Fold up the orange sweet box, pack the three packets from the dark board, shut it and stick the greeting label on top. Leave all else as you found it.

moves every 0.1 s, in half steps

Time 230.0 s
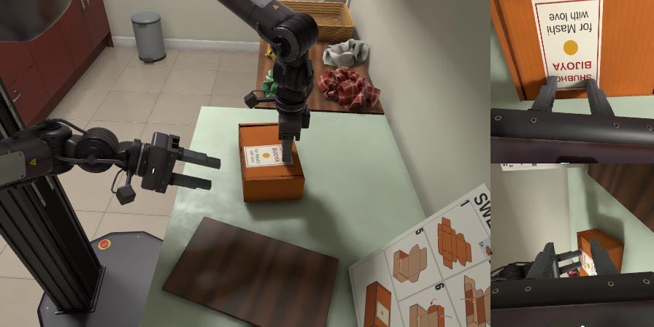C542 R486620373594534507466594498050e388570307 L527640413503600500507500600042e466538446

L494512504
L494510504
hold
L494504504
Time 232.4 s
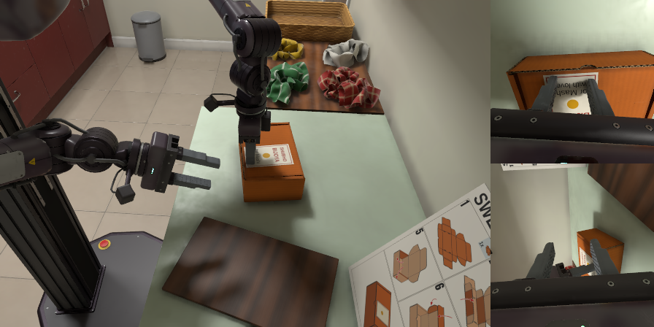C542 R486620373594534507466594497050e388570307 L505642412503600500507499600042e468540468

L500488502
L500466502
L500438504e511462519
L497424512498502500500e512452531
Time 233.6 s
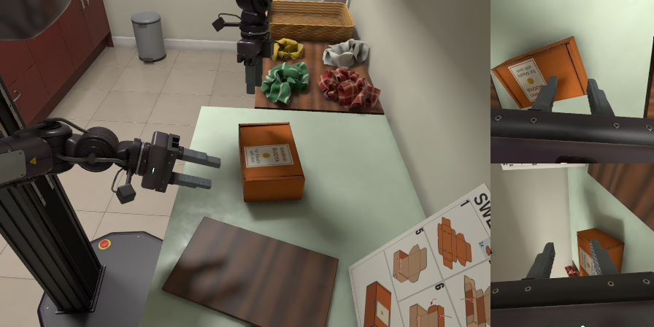C542 R486620373594534507466594497050e388570307 L507615446503599486535512593042e457522511

L500480564494514500500
hold
hold
hold
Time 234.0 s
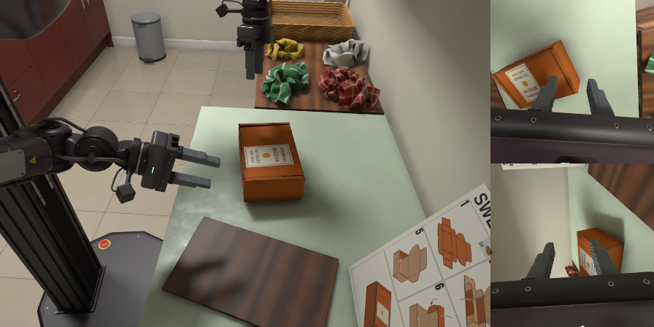C542 R486620374594534507466594497050e388570307 L507612458502598482543516589042e453520516

hold
hold
R496498500
R494498500
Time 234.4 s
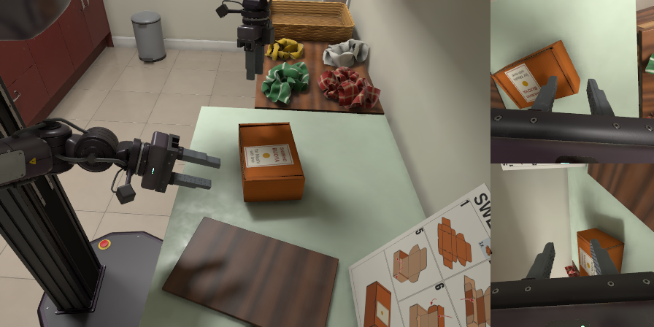C542 R486620373594534507466594497050e388570307 L507612457501598482543515589042e453520516

R496500498
hold
hold
R498498500
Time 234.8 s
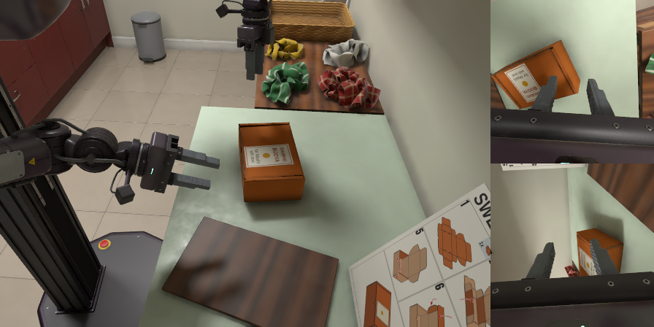C542 R486620373594534507466594497050e388570307 L507612457501598482543515589042e453520516

hold
hold
hold
hold
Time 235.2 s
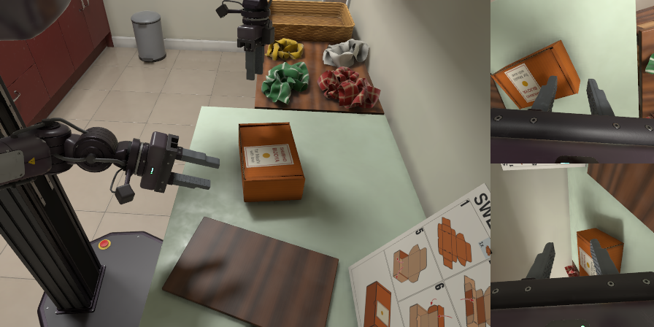C542 R486620373594534507466594497050e388570307 L507612457501598482543515589042e453520516

hold
hold
hold
hold
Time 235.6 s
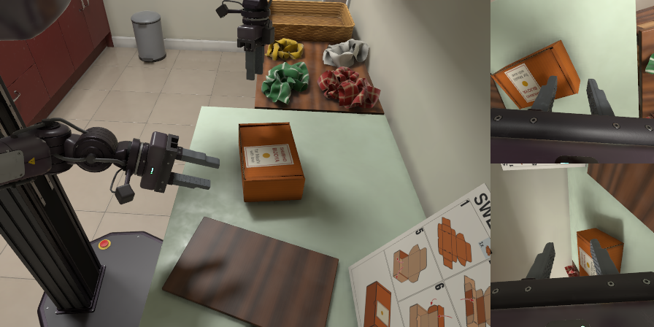C542 R486620373594534507466594497050e388570307 L507612457501598482543515589042e453520516

done
